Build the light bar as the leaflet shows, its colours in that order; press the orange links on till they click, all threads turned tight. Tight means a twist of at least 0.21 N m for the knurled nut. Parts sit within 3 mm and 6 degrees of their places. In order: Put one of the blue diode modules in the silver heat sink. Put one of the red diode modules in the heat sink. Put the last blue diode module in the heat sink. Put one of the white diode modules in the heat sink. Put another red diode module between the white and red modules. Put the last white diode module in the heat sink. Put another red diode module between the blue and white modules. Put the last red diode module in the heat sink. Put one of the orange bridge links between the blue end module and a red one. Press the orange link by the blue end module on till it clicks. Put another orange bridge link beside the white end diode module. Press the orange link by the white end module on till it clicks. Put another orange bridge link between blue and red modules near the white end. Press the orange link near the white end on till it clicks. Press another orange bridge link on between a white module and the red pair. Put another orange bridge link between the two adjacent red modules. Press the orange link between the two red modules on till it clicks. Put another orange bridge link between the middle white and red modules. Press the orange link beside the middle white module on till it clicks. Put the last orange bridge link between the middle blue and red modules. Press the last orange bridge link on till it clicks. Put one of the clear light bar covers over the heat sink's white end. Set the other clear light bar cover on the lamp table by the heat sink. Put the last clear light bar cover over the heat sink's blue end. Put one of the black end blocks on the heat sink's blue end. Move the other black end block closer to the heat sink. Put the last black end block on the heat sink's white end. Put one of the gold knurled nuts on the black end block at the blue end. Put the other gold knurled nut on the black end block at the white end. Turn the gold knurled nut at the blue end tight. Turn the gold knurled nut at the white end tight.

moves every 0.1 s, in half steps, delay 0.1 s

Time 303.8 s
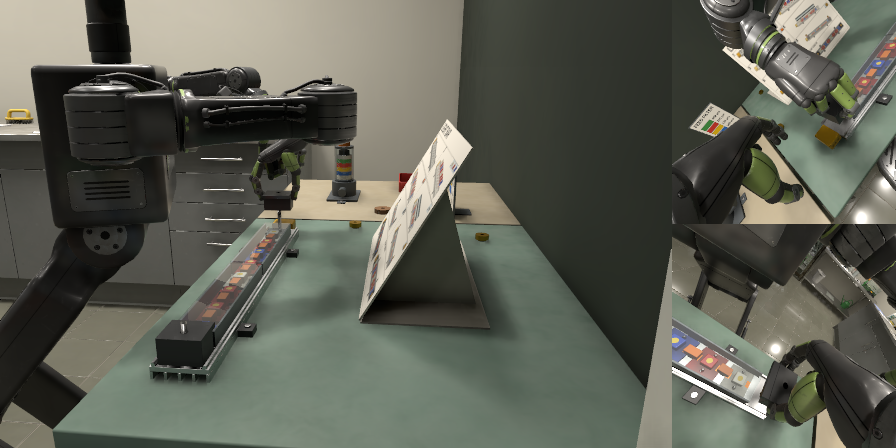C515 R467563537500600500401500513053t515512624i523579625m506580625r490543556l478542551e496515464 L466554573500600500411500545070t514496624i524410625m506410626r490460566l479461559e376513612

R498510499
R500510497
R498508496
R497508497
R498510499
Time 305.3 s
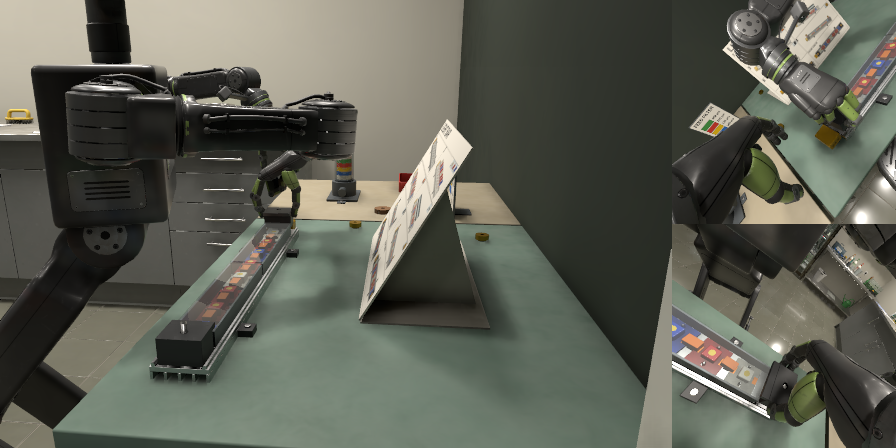C515 R467572537500600500401500513053t515512624i523579625m506580625r490543556l478542551e496521464 L466554573500600500411500545070t514496624i524410625m506410626r490460566l479461559e376513612

R500508500e498496506
R498508499
R498508499
R498510499
R498510499
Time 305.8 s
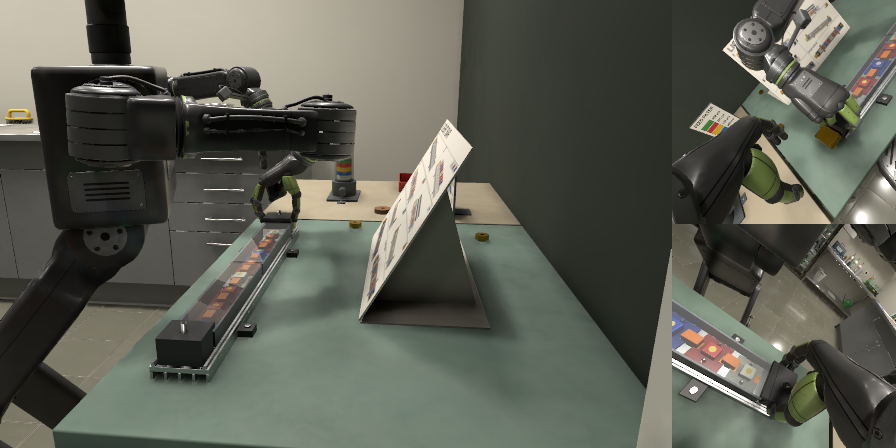C515 R467575537500600500401500513053t515512624i523579625m506580625r490543556l478542551e496521464 L466554573500600500411500545070t514496624i524410625m506410626r490460566l479461559e376513612

R498510499
R498496499
Rt498522497m501490498
hold
hold
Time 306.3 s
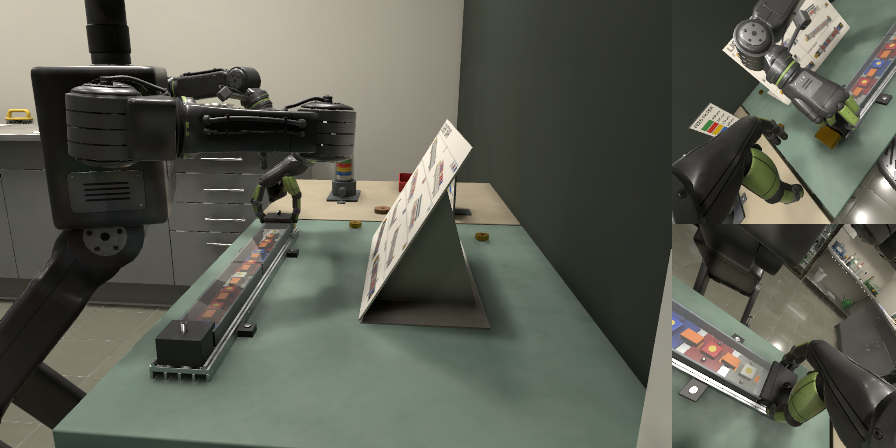C515 R467575538500600500401500513053t516511624i523579625m506579625r490543556l478542551e496522464 L466554573500600500411500545070t514496624i524410625m506410626r490460566l479461559e376513612

hold
hold
R498496499
R498492499
R500488500
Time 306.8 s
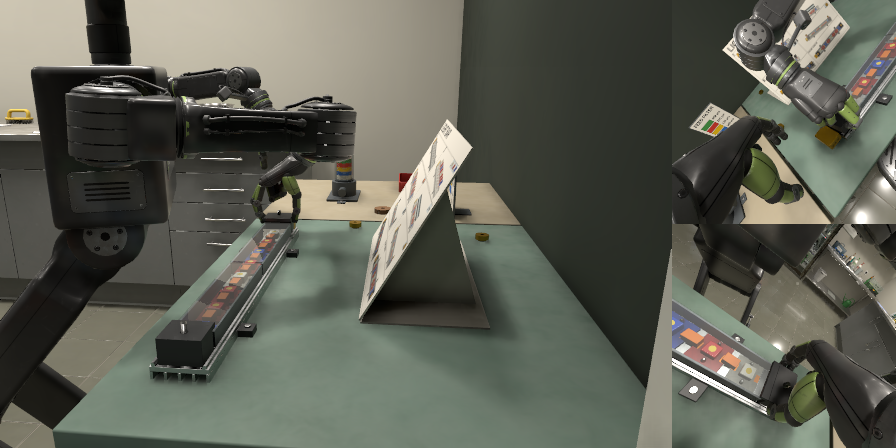C515 R467575538500600500401500513053t515511624i524578625m507580625r490543556l478542551e496521464 L466554573500600500411500545070t514496624i524410625m506410626r490460566l479461559e376513612

R499488502500498500500
R499494502
R499498502
R499502502
R499506502
